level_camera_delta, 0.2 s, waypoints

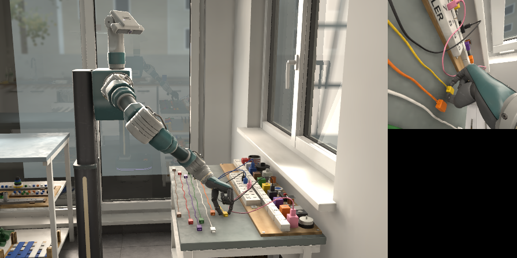R 123 620 1445, 10 86 -50, 99 -4 12, 9, tips 13 29 124, 16 62 125, 7 44 69, -10 41 61, -22 39 55. Base. Camera 1434, 0 20 98, 100 -1 0

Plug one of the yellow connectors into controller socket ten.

R498503504471500498502t502498501i499500500m500500501r500500501l500500500 B500500500
